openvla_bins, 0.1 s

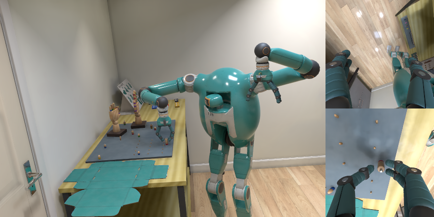R 19 188 1840, 10 96 26, 99 -12 7, 25, tips 0 -21 145, 12 21 147, -12 21 146. L 491 -47 1449, 11 96 26, -82 -6 56, 126, tips 0 75 145, 12 -74 147, -12 -74 147. Base. Camera 1560, -11 -96 -26

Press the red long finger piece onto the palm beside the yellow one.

128 128 128 128 128 128 51 128 128 128 128 128 128 128 128 128 128 128 128 128 128 128 255 128 128 128 128 128 128 128 128 128 128 128 128
